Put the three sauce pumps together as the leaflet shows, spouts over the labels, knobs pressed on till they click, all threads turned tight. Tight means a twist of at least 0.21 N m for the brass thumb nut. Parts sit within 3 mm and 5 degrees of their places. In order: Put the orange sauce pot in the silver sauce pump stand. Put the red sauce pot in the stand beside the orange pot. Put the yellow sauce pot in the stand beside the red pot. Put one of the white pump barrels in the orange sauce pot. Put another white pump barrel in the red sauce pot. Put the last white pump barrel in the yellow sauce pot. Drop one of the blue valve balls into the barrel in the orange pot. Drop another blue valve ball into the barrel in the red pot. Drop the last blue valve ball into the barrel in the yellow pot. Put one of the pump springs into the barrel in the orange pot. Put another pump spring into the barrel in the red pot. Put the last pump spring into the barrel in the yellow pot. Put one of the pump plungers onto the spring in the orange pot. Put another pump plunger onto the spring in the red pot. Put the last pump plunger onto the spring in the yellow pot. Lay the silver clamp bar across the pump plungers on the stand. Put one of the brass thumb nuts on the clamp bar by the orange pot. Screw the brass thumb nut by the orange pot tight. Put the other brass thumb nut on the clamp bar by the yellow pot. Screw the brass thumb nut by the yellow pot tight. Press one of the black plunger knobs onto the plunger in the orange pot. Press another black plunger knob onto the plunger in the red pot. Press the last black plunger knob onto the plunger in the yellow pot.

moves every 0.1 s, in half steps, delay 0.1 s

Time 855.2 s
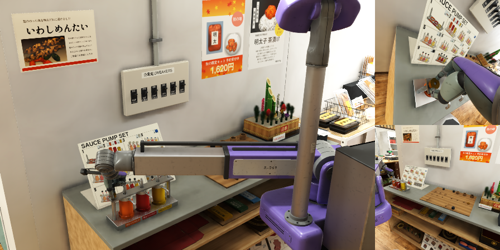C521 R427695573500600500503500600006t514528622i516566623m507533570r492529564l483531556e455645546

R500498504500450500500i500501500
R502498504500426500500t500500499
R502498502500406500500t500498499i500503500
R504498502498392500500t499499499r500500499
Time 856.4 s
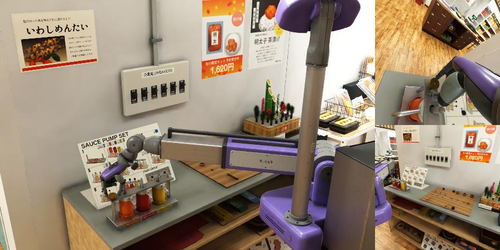C521 R426695573501600501404502473015t514523621i515572623m507535581r492530573l482531565e477644577

R500498500496396500500m500501503r499501503
R502498502496430500500m499501502r499501503l500501502
Rm499501502l500501502
Rm500500502
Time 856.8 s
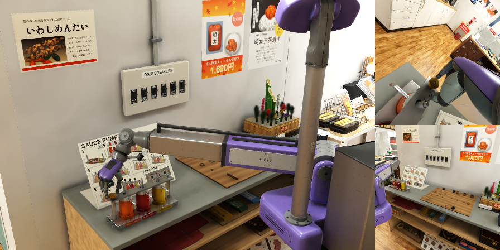C521 R426695574500600501433501426016t514523621i515572623m507536584r491531576l482531568e467644590

Rl500501502
hold
R502498498t501503500i500499500m500500501
R502498496500502500500t501504500i500497500
hold
R502498498500504500500t500503501i500497500
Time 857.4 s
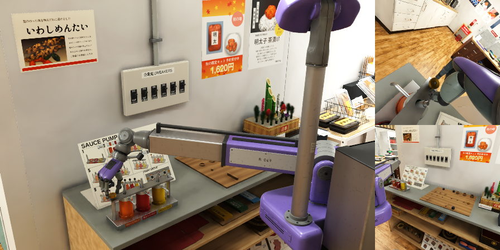C521 R426695573501600500434500425014t515525621i515571623m507536587r491532578l481532570e466645591

Rt500503501i500497500
R502498500500504500500t500503501i500497500
R502498500500506500500t500500499i500496500
R502498500500512500500t501505498i501495499l501500500
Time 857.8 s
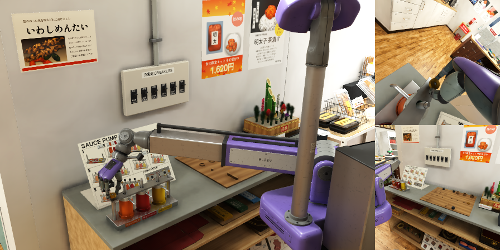C521 R426695573501600500433500426009t515527622i515568623m506536587r491532578l481532570e466645590

R502498500500522500500t501515495i502486497m500499496r501499496l501500497
R502496500502538502500t503523492i504478494m500498496l502499496
R502496500502560500500t503524491i504476493m500498496r500499496
R502498500502584500500m500498496r500499496l502500496
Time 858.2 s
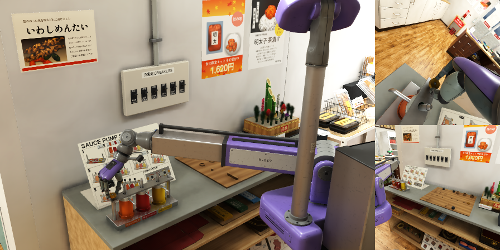C521 R426695573501600500422501437007t515529622i516566623m507535584r492531576l482532568e470645588

R504498498500600500500m500498496r500499496l502500496
R504496498502608502500m500499496r500499496
R502498498502608502500t505523491m500499496r500499496l501499496
R502498498502608502500m500499496r500499496l500499496
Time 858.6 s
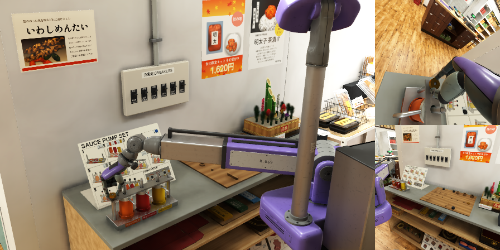C521 R426695573502600499400502494005t513529621i517566623m507533580r492530572l484531563e478645575

R502498498502608500500t506523491m500499496r500499496
R502498498504610500500m500499496r500499496l500500498
R502496500504610500500m500499496r500500496l500501498
R502498500502610500500
